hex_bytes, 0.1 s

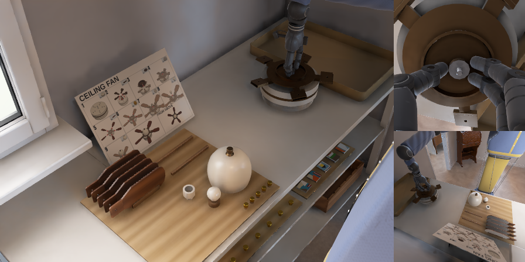R 352 1053 1560, 1 100 4, 41 -4 91, 34, tips 0 -30 177, 15 27 178, -15 26 178. Base. Camera 1996, -2 66 75, 100 3 0

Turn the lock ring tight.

7FE804802806810659C5A800800800800800800800800800800800800
